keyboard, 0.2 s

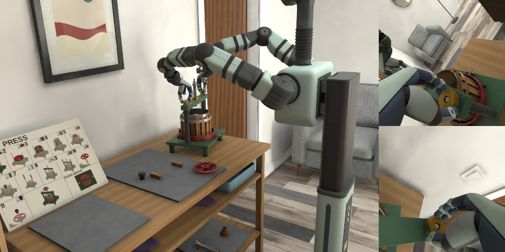R 52 367 1802, 0 100 0, -45 0 89, 26, tips 14 20 104, 20 58 105, 5 60 105, -8 35 48. L -36 368 1586, 0 100 0, -74 0 -67, 28, tips 12 -19 104, 19 -59 105, 5 -60 105, -8 -36 47. Base. Camera 643, -1 30 95, 100 5 0

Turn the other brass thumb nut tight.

R> x16 thumb 0 2 -1 index 0 -2 -1 middle -1 -1 -1 ring 0 1 0 L> x15 thumb 1 1 0 index 0 0 -1
